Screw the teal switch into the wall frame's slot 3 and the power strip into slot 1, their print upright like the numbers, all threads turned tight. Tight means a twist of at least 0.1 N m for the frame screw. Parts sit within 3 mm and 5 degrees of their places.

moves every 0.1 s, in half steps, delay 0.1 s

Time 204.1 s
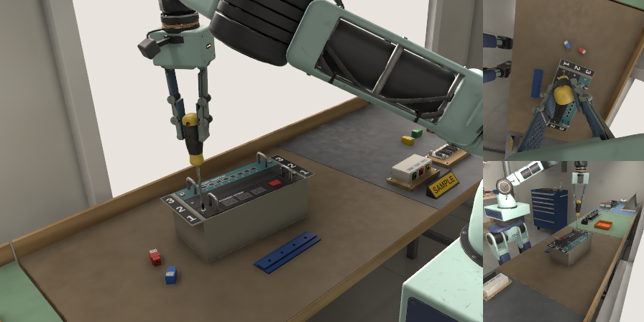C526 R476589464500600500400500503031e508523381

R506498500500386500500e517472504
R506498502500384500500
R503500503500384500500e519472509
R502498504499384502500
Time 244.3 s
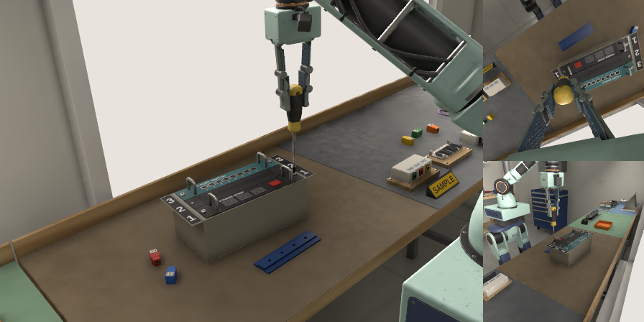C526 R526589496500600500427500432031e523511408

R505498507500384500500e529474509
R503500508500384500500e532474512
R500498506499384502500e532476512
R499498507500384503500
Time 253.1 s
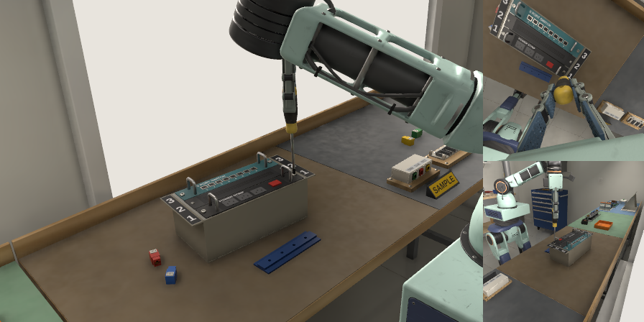C526 R524590499499600500544500590031e509533413

R502502504500570497500
R502494501500518497500
R500492497500456500500
R500494494500408500500e505480491
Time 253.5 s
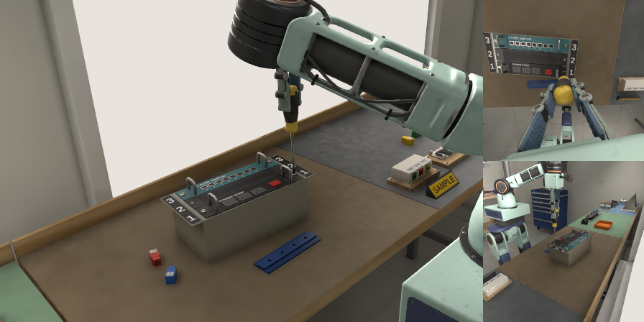C526 R524589499500600500540500592031e509534413

R497498495502390501500
R495500493500386500500e508474488
R499498492500384500500e510470488
R504498493500384500500e512468489
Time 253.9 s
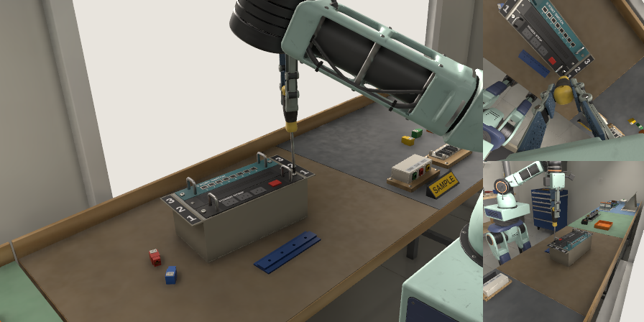C526 R523590498500600500466500594031e511528410

R504498493499384502500e515468492
R505498494499382502500e518466492
R505500497502382501500e519464493
R505498497502386501500
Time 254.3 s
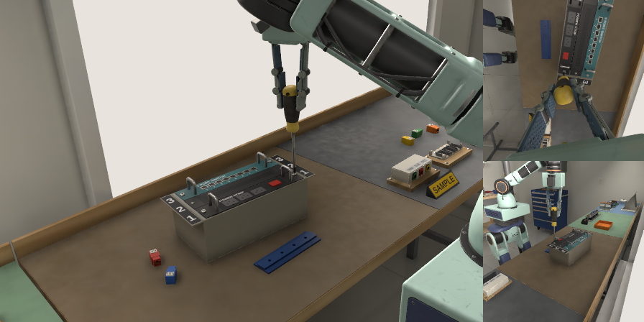C526 R525590496500600500403500523031e515521408

R507498498500384500500e525464498
R508498499500382500500
R506500502499382502500e527468505
R507498504500384500500
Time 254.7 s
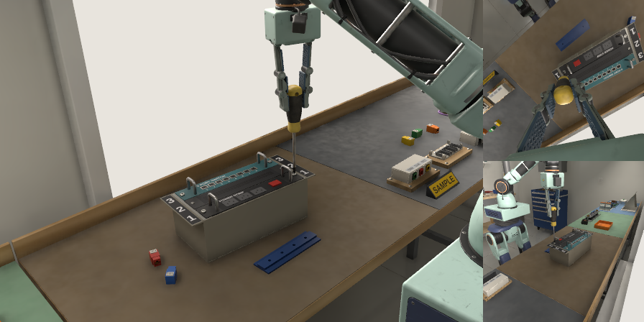C526 R526589496500600500414500449031e521513408

R506500505500386500500e529472506
R505498507502384501500e532472509
R503498508502384501500e533472510
R500498506500384500500e532474512
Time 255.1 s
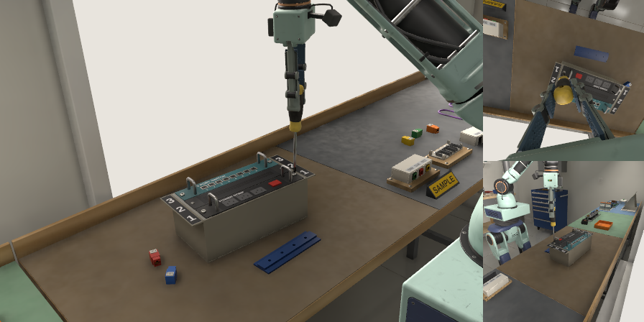C526 R527589498500600500495500400031e528506410

R499500507500382500500
R499500507500384503500e531480513
R498498506500384503500
R495498506502392501500
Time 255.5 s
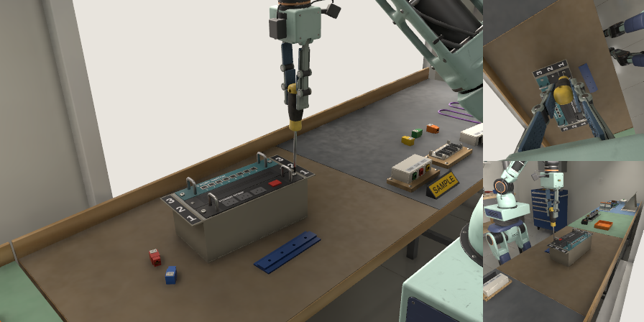C526 R527589499500600500573500432031e535502413

R496498505502432501500
hold
R501500498500498500500
hold
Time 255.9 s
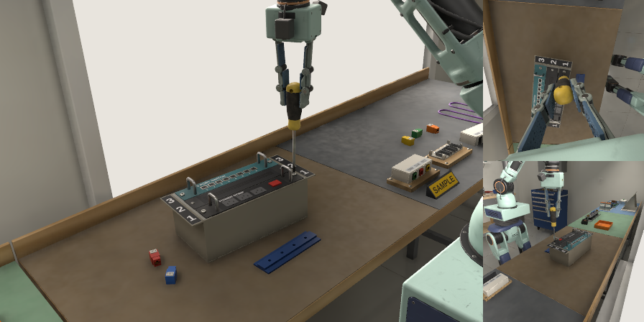C526 R526589499500600500585500448031e537500414

R500502500
R500508500
R500514500500508500500e489510501
R503510497500548500500e480514496
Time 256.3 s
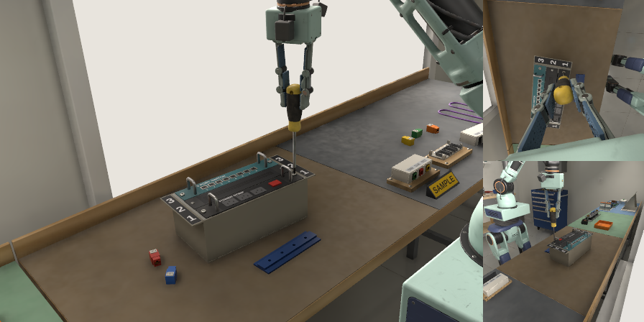C526 R526591499500600500584500446031e537501414

R504506495498590499500e472516489
R504506493500610497500
R501506493500616497500e465522486
R499506492500618497500
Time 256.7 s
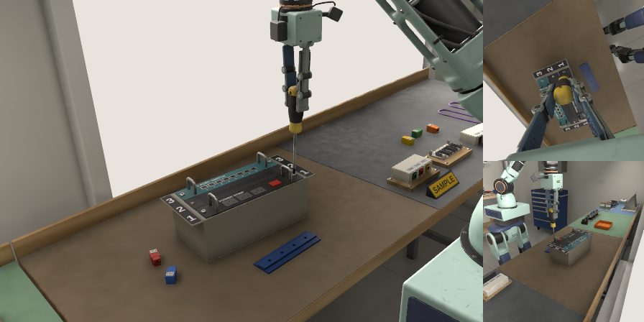C526 R527591498499600500513500401031e531504412

R498506493498618496500e462530489
R498506493498616499500
R495506493498616499500e462534489
R494508495500616497500e458540490
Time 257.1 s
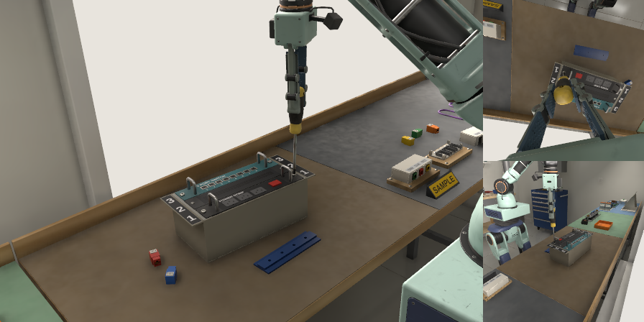C526 R527591497499600500433499426031e524510409

R491508495498616496500e461540493
R493508496500616497500e467538495
R493508499498616499500e469540497
R492508501498618499500e470540501
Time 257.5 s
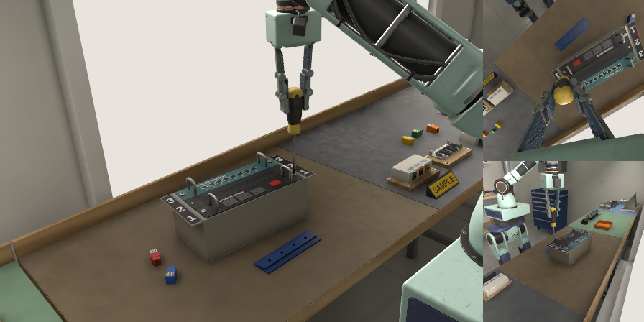C526 R525591496499600500400499503031e517517408

R492508501500614497500e473540501
R493508502500598497500e479534500
R495508503500580497500e483528504
R497508503498572499500e486526504
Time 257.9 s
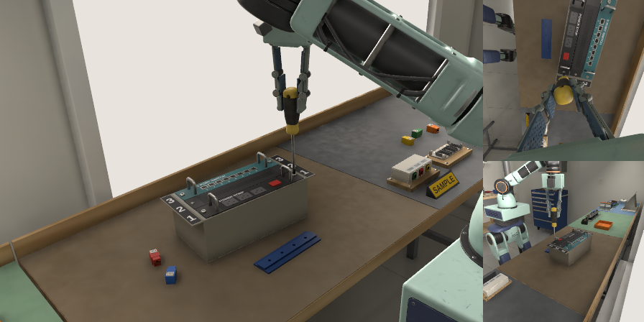C526 R524591497500600500425500566031e513524409

R497508503498570499500e487526502
R497508503500570497500e489524504
R497508503500570497500e488524505
R499508504498570499500e489524506
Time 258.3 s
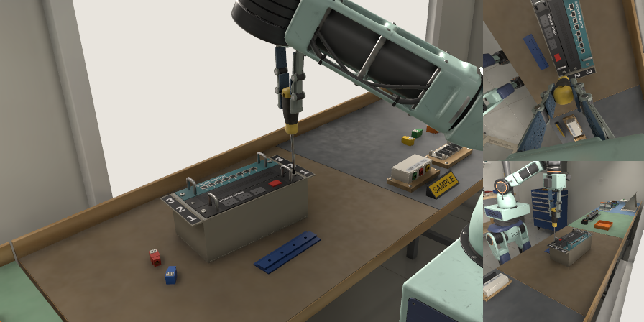C526 R523591497499600500461500592031e511528410

R499508504498568499500e492522506
R500508503500552497500e493518505
R500500500500484500500e501496498
hold
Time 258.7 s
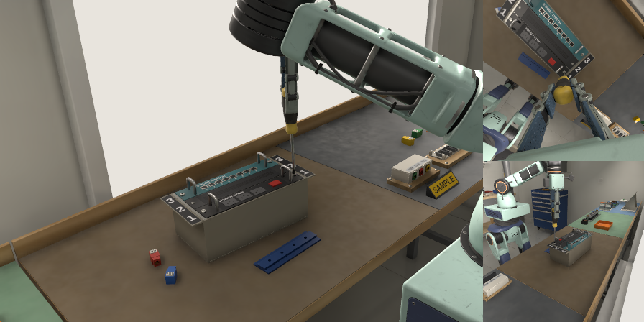C526 R523591498499600500483500599031e510530411

hold
hold
hold
R500492500
R500484500
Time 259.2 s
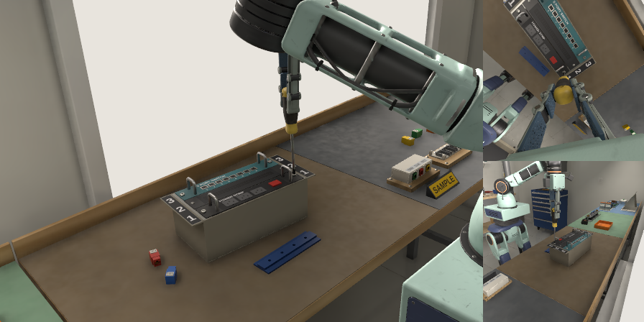C526 R523590498499600500478500598031e511529411

R500482500
R500482500
R500468497497498503500
R502456486493494508500
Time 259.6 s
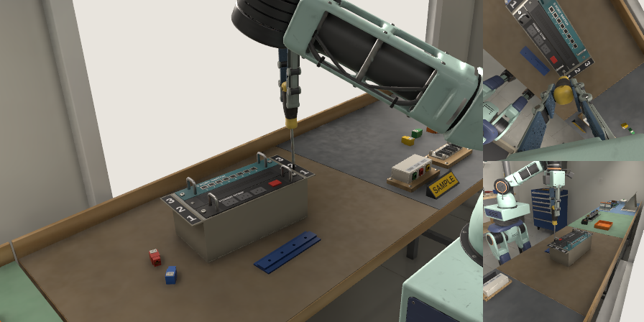C526 R523586498499600500478500597031e512527411

R508460448490490515500
R512472410486486519500e524432447
R517484385485484521500
R519492377483482523500
